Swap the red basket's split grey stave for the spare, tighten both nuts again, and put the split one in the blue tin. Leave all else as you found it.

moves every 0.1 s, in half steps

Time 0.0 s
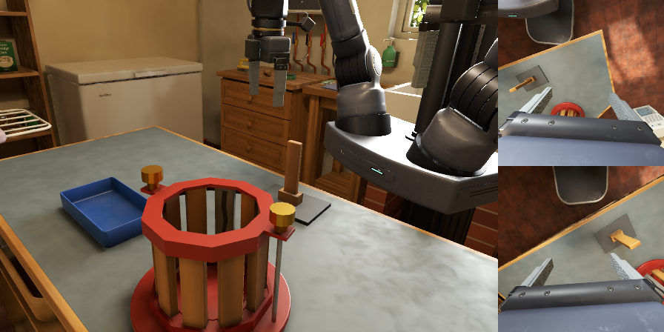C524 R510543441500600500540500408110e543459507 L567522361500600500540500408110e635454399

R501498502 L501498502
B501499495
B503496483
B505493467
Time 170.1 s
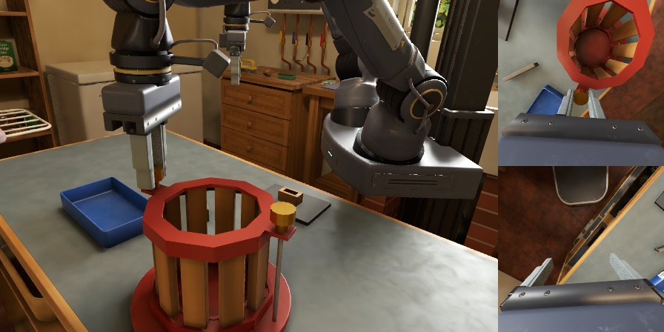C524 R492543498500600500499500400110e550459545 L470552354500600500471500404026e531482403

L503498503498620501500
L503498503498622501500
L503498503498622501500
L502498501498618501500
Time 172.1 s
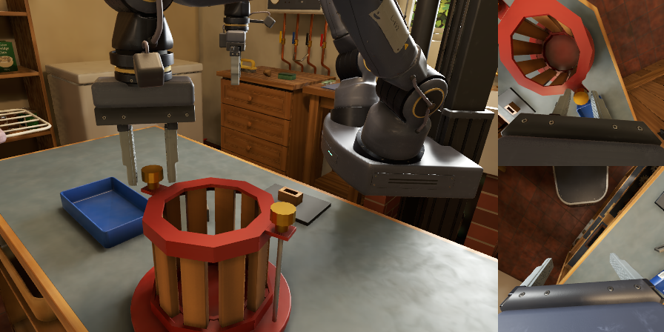C524 R492543498500600500499500400110e549459545 L470552354500600500406500465038e533481400

L502498501500380500500
L502498501500378500500e483506520
L502498501500378500500
L503498503500380500500
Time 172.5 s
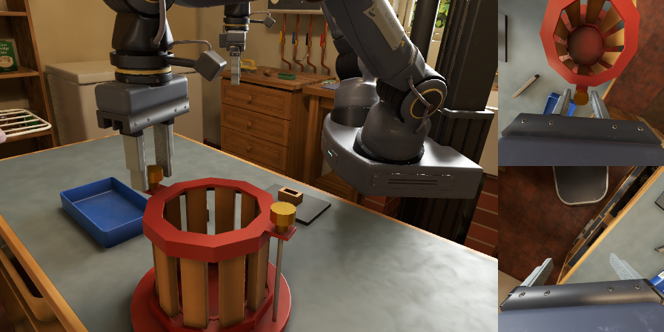C524 R492543498500600500499500400110e549459545 L470552354500600500468500405038e531482403

L502498501500376500500
L502498501500378500500
L502498501500380500500
L503498503500380500500
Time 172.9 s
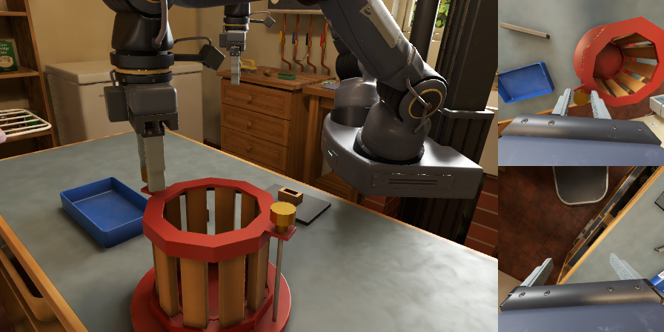C524 R492543498500600500499500400110e550459545 L470552354500600500555500416038e528482406

L503498503500380500500e484510517
L502498501501380502500
L501498502501376502500
L502496501500378500500
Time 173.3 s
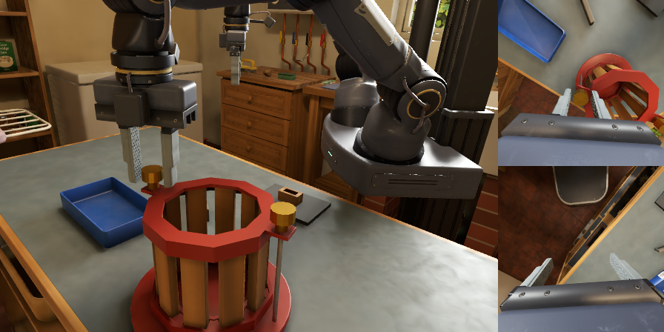C524 R492543498500600500499500400110e550459545 L470552354500600500599500490038e526484409

L503496503500380500500
L502498501500380500500e484512515
L502498501501380502500
L501498502501380502500
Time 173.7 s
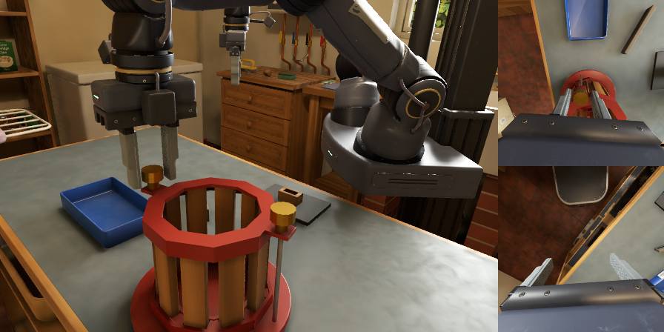C524 R492543498500600500499500400110e550459545 L470552354500600500571501570038e523485412

L502498501500378500500
L502498501500378500500
L502498501500380500500e485518513
L503498503500388500500
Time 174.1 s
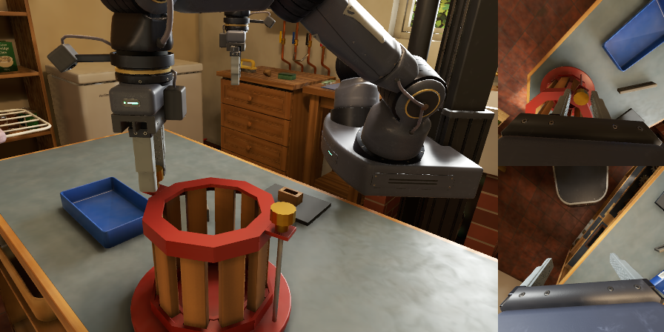C524 R492543498500600500499500400110e550459545 L470552354500600500490500600038e520488414

L501498504500430500500
L502498501500474500500
hold
hold
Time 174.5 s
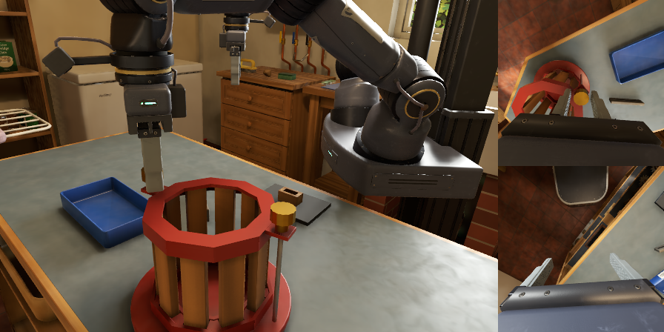C524 R492543498500600500499500400110e550459545 L470552354500600500469500595038e519489415

L501496502501506502478
L501496502501520502500
L502498501498558501500
L503498503498598501500
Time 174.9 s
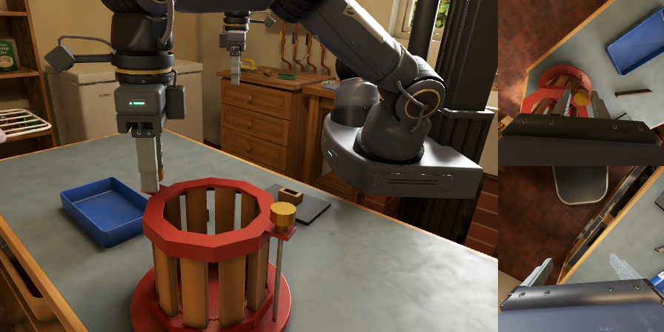C524 R492543498500600500499500400110e550459545 L470552354500600500499500600035e520488415

L501498504500616500500
L502498501500620500500e507496489
L503498503500620500500
L503498503500624500500
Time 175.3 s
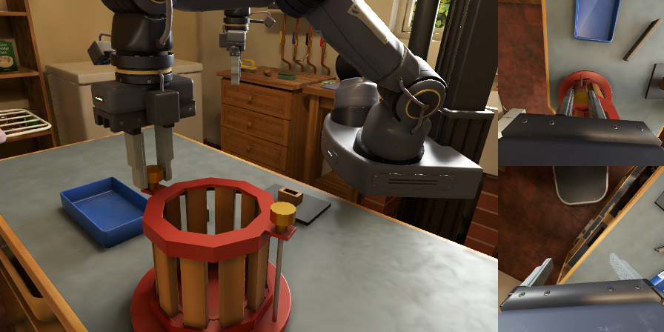C524 R492543498500600500499500400110e550459545 L470552354500600500577500564026e522486413

L503498503500624500500
L503498503498622501500
L503498503498620501500
L503498503500622500500
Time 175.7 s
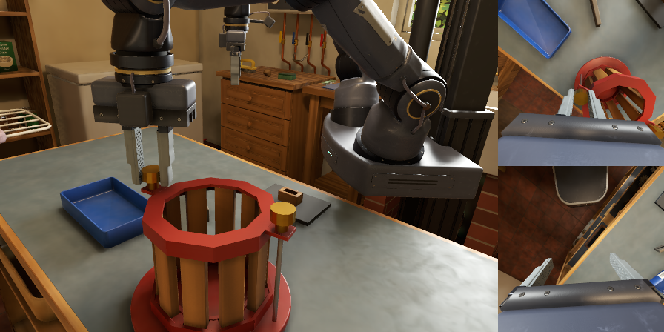C524 R492543498500600500499500400110e550459545 L470552353500600500598500481026e526484409

L503498503500622500500e507498489
L503498503500624500500
L503498503500622500500
L503498503500620500500
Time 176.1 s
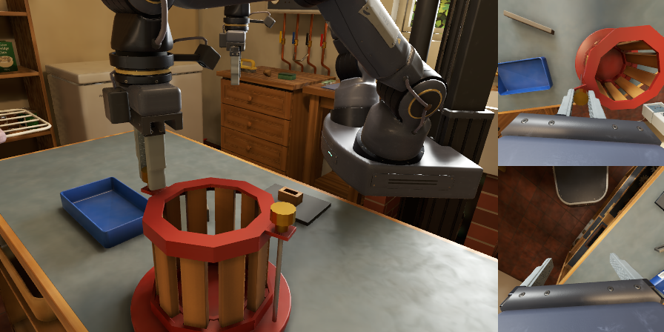C524 R492543498500600500499500400110e550459545 L470552354500600500545500411026e528483407

L503498503498622501500
L503498503498622501500
L503498503500620500500
L503498503500622500500e507500489
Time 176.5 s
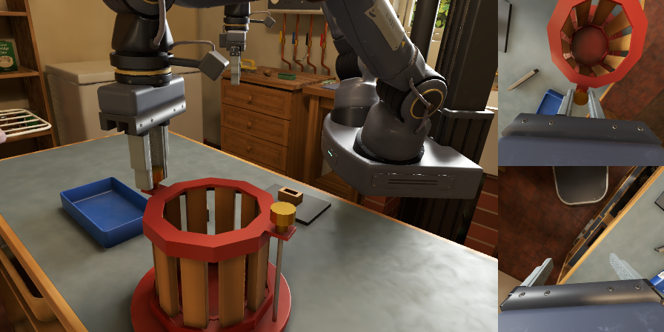C524 R492543498500600500499500400110e550459545 L470552354500600500459500409026e531482403

L503498503498620501500
L503498503498622501500
L503498503498622501500
L502498501498622501500
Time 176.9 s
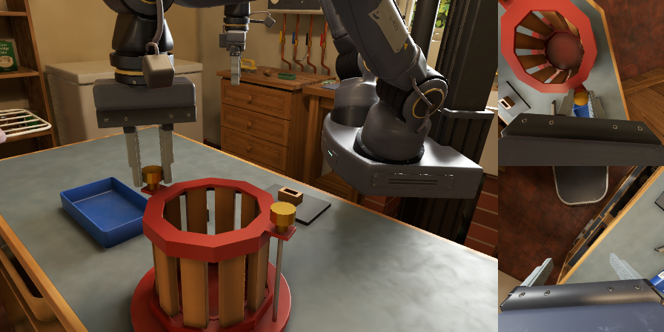C524 R492543498500600500499500400110e550459545 L470552354500600500403500475026e533481400

L502498501498620501500
L502496501498620501500
L502498501500494500500
hold
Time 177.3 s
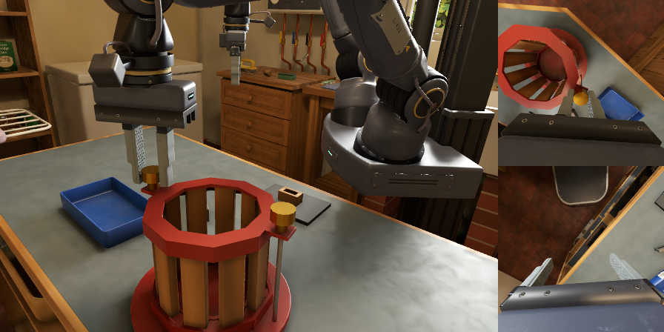C524 R492543498500600500499500400110e550459545 L470552354500600500400500508026e535481398

hold
hold
hold
L502498501500530500500
L502498501500556500500
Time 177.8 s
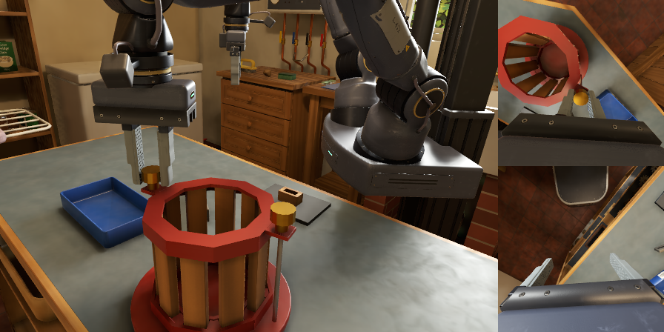C524 R492543498500600500499500400110e549459545 L470552354500600500401500513026e534481398

L502498501500546500500
hold
L501498504500506500500
hold
L501498504500504500516
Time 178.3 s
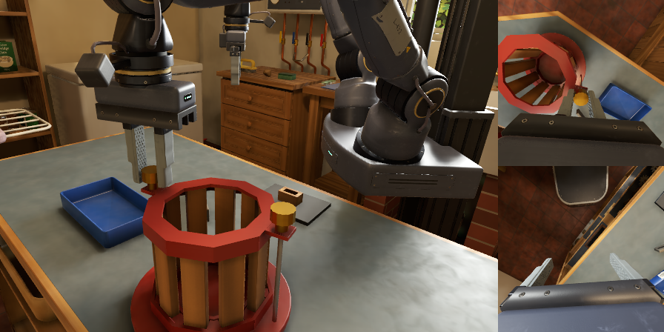C524 R492543498500600500499500400110e549459545 L470552353500600500405500532026e535481397

hold
hold
hold
hold
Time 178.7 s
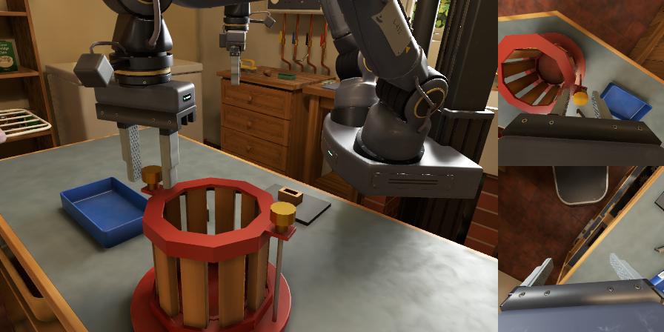C524 R492543498500600500499500400110e549459545 L470552354500600500406500533042e535481397

hold
L504494501
L504474501
L506452500500494500500
L519446492500466500500
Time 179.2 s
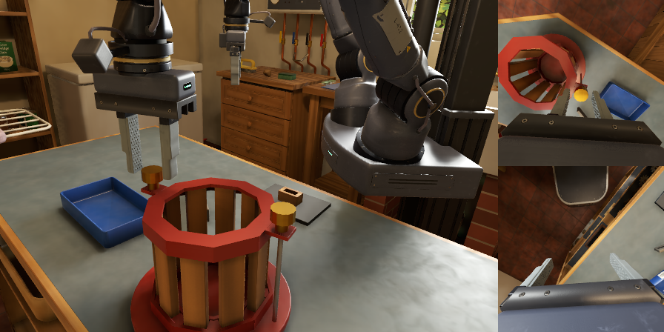C524 R492543498500600500499500400110e550459545 L470547354500600500405500532042e535481397

L536458483500436500500
L547476477500416500500
L553490473500404500500
L554496473500400500500e517480509
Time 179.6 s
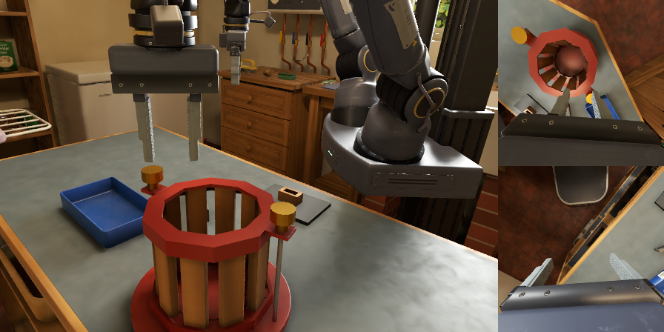C524 R492543498500600500499500400110e549459545 L479542349500600500403500474042e540476398

L554496473500400500500
L557494474500398500500
L554496473500400500500
L554496473500400500500
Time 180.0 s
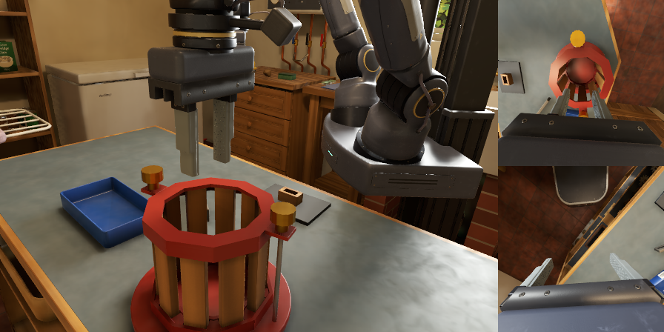C524 R492543498500600500499500400110e549459545 L491541342500600500446500416042e544472399

L556496472500400500500
L554496473500400500500
L554496473500400500500
L553496473500402500500
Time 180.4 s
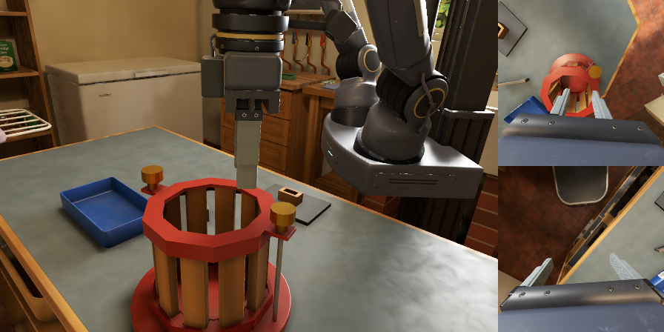C524 R492543498500600500499500400110e549459545 L502541336499600500517500401042e547470399

L553496475500406500500e499500502
L542496481500426500500e494502502
L529496487500446500500
L515498493500472500500
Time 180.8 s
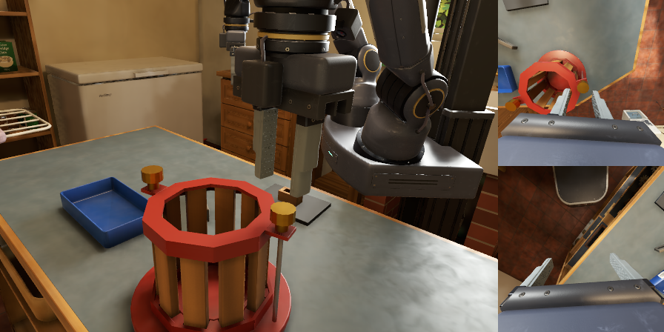C524 R492543498500600500499500400110e549459545 L510540331499600500567500426042e548469400

hold
hold
L503498503
hold
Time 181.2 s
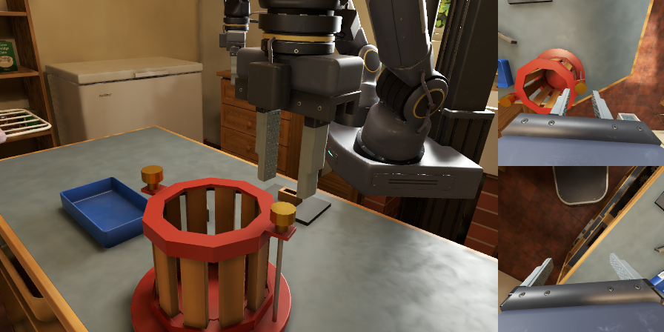C524 R492543498500600500499500400110e549459545 L511541331500600500570500429042e548469400

hold
hold
L501512502
L501526502
L502536501
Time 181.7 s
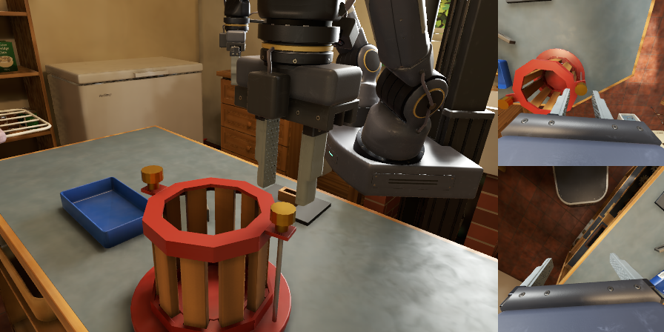C524 R492543498500600500499500400110e549459545 L511544331500600500570500429042e547470400

L503538503
L503534503500500500500
L501526502
L501512502
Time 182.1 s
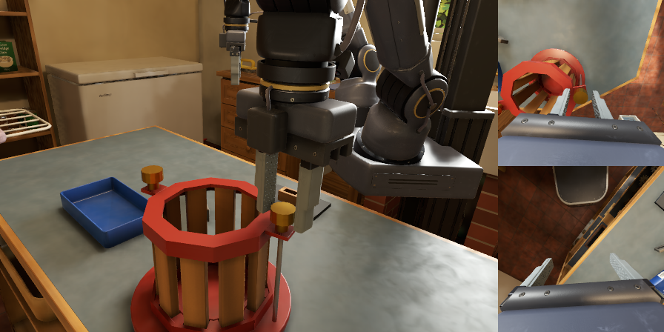C524 R492543498500600500499500400110e549459545 L511551331500600500570500429042e546471399

hold
hold
L502498501500506500474
L502498501500518500500
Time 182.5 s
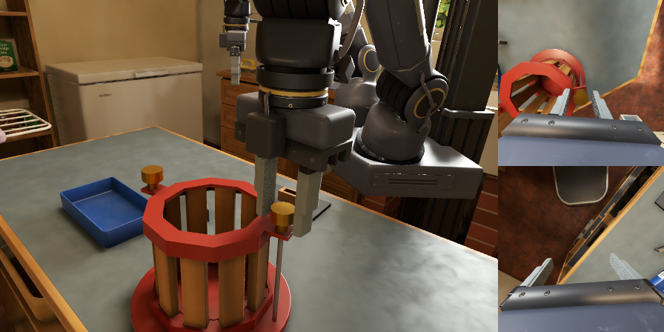C524 R492543498500600500499500400110e549459545 L511552331500600500568500426042e546472399

L502498501500552500500
L502498501500588500500
L501498502500604500500
L502496501498608501500
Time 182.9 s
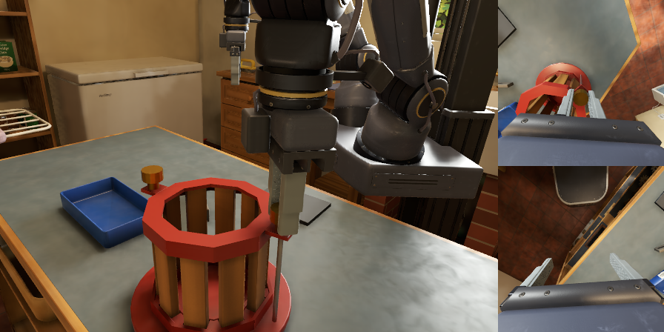C524 R492543498500600500499500400110e549459545 L511552331500600500511500401026e548471396

L503496503498612501500
L503496503500604500500
L501496504500580500500
L501496504500554500500
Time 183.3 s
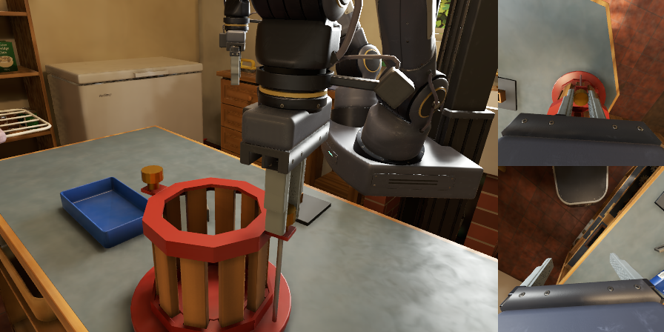C524 R492543498500600500499500400110e549459545 L511552331500600500448500415026e552470394

L503498503500492500500
hold
hold
hold
hold
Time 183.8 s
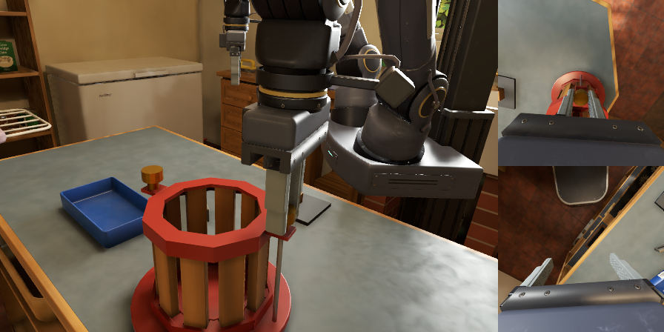C524 R492543498500600500499500400110e549459545 L511552331500600500454500411026e552470394

L502498501500528500500
L502498501500554500500
L503498503500544500500
hold
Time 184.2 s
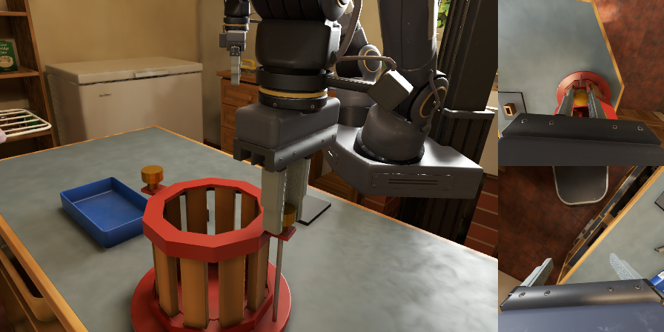C524 R492543498500600500499500400110e549459545 L511552331500600500433500425026e553470393

hold
hold
L503498503500530500500
L501498504500562500500
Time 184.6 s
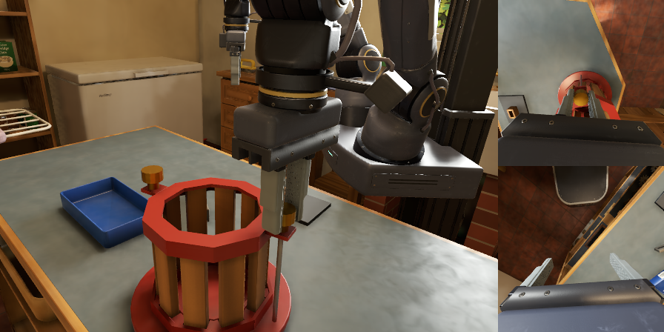C524 R492543498500600500499500400110e549459545 L511552331500600500427500432026e554470393

L501498504500576500500
L503498503500570500500
L503498503500544500500
hold
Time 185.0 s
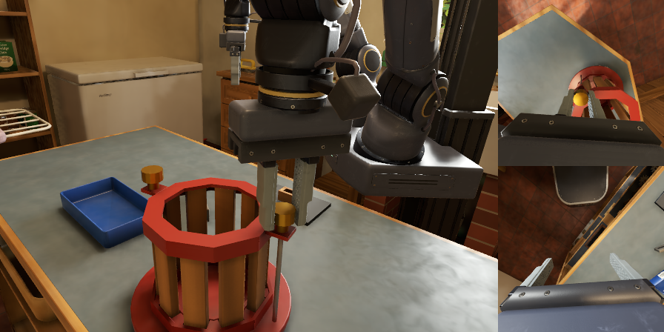C524 R492543498500600500499500400110e549459545 L511552331500600500404500471026e556470392

hold
hold
L503498503500550500500
L503498503500590500500
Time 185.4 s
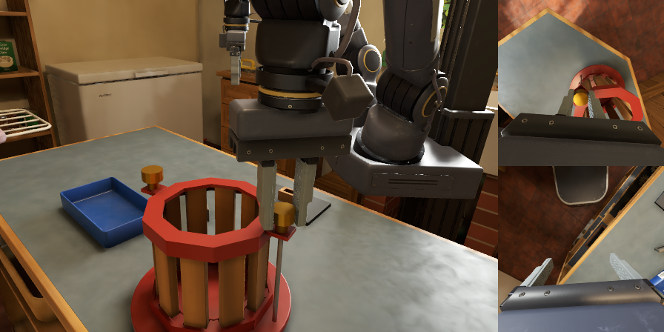C524 R492543498500600500499500400110e549459545 L511552331500600500401500485026e556470391

L503498503500568500500
L503498503500526500500
L503498503500508500500
hold
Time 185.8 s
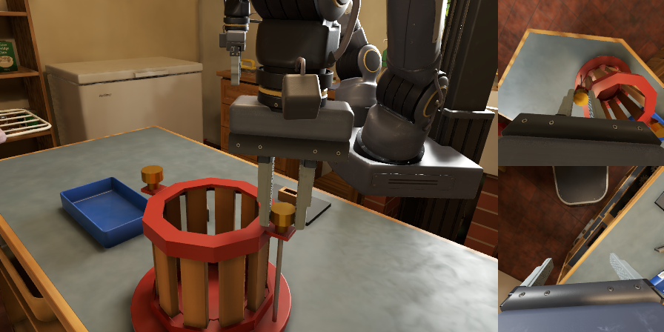C524 R492543498500600500499500400110e549459545 L511552331500600500401500515026e558470391

hold
L502498501500502500516
hold
hold
hold
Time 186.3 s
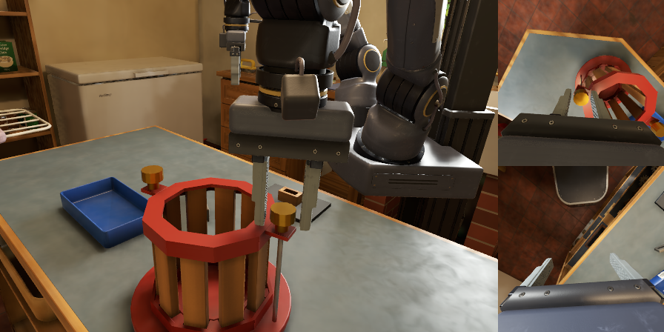C524 R492543498500600500499500400110e549459545 L511552331500600500401500516042e558470391

L501492502
L501472504
L500452508500498500500
L490438530500494500500
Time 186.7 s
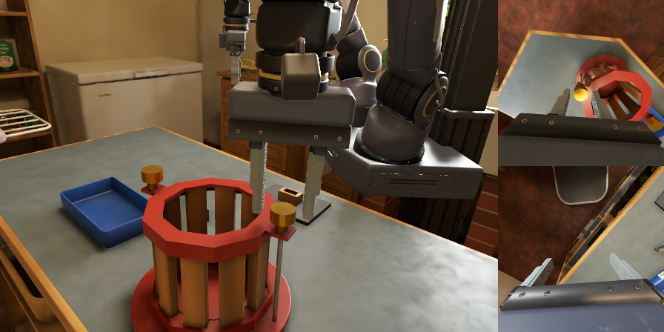C524 R492543498500600500499500400110e549459545 L511547331500600500401500516042e558469392

L476438558500488500500
L462464589500484500500
L455498606500480500500
L454528608500480500500
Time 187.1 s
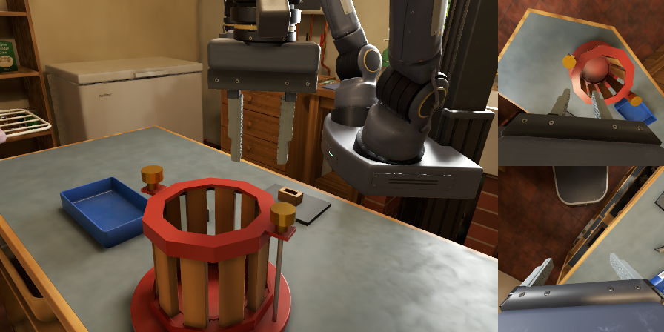C524 R492543498500600500499500400110e549459545 L503540348500600499400500504042e561463399

L454548604501480502500
L456560601501482502500e477496526
L458564601502482499500
L458566601502482499500
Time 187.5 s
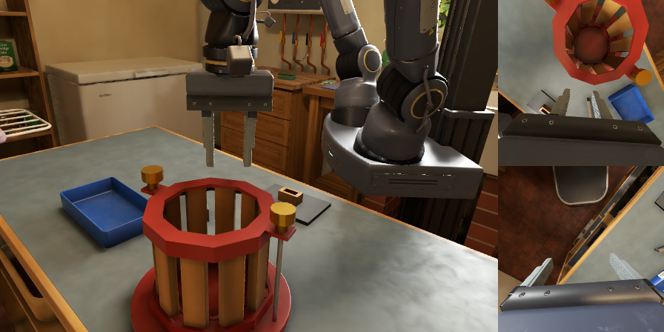C524 R492543498500600500499500400110e549459545 L493552370500600500400500490042e557462404

L457564599500482500500
L458566601501480502500
L458564596501480502500
L460562594500482500500
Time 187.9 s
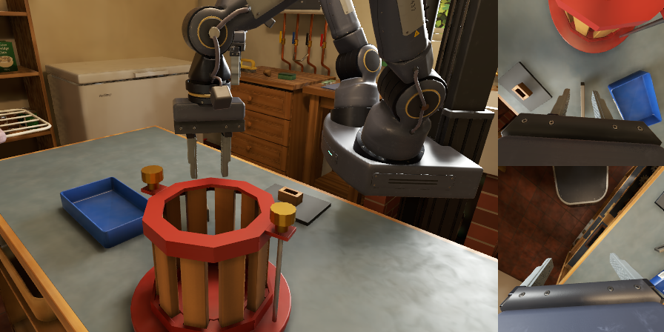C524 R492543498500600500499500400110e549459545 L484567390500600500403500476042e547465409

L464554586500486500500
L474540565501488502500
L482528545501492502500
L492512521
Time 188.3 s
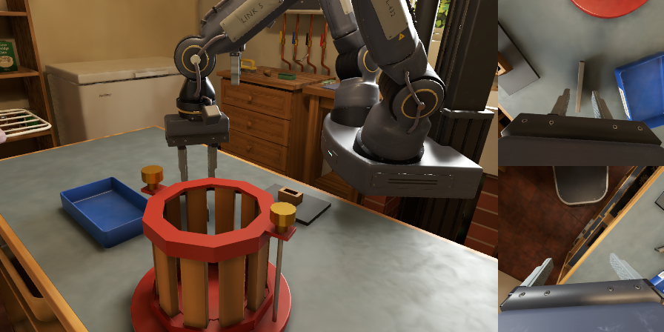C524 R492543498500600500499500400110e549459545 L477577405500600500406500467042e538469415

hold
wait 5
L502498499
hold
hold
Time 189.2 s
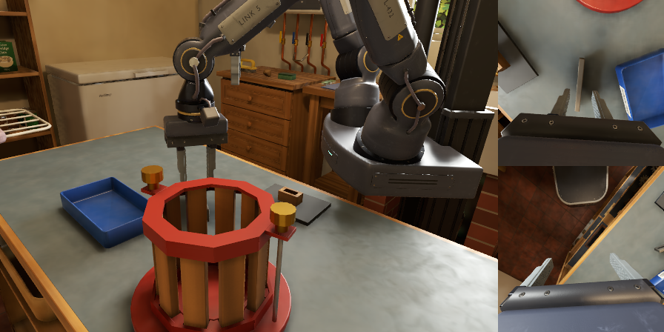C524 R492543498500600500499500400110e549459545 L477577405500600500406500467042e538469415

hold
L504514501
L508530500
L508538500
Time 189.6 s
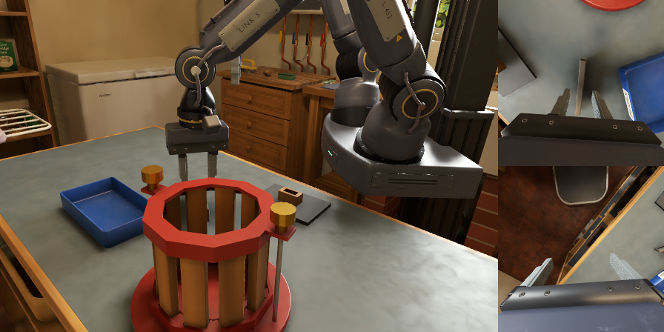C524 R492543498500600500499500400110e549459545 L477581405500600500406500467042e537470414

L504538501
L502536501
L502528501
L502514501500500500500
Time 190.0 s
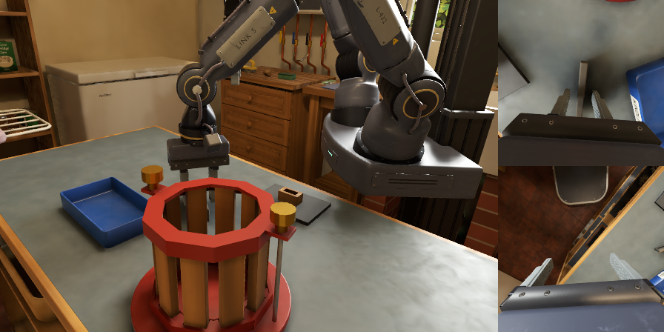C524 R492543498500600500499500400110e549459545 L478588405500600500406500467042e533474414

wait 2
L501498502500500500460
L501498502500500500460
L502500501500500500460
hold
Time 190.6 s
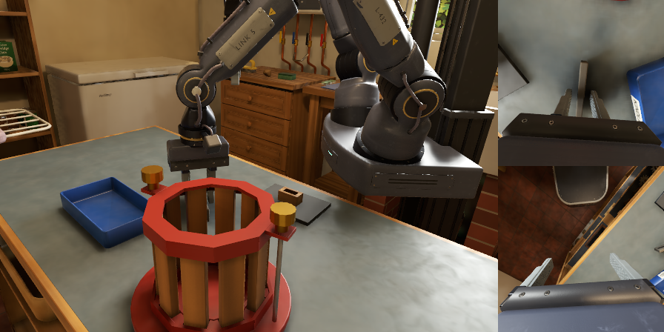C524 R492543498500600500499500400110e550459545 L478589405500600500406500467028e533474414

L502498499500500500472
hold
L501494502
L500474500
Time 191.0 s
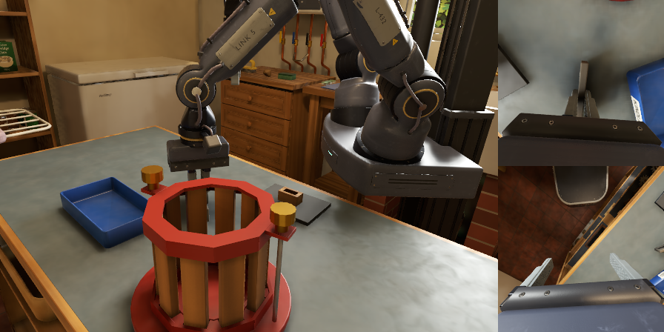C524 R492543498500600500499500400110e550459545 L478588405500600500406500467011e533474414

L493452498500496500500
L466442492500488500500
L434450483500478500500
L401464472500466500500
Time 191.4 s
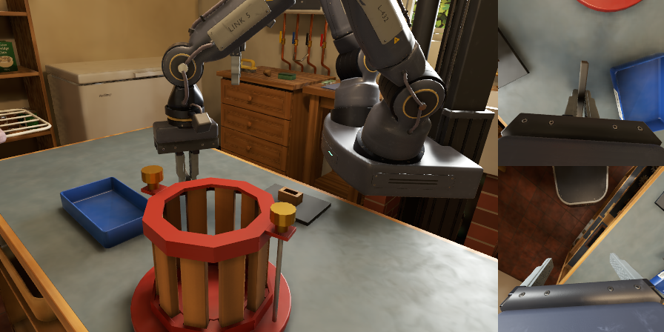C524 R492543498500600500499500400110e550459545 L470578403500600500409500459011e533473415

L383476467500460500500
L388482469498462501500
L401484472499466502500
L415484476499470502500
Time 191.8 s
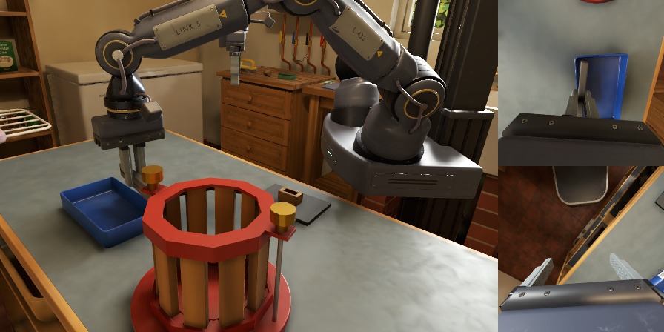C524 R492543498500600500499500400110e550459545 L446574396501600500423501436011e518490416

L438488481499478502500
L459490490499486502500
hold
hold
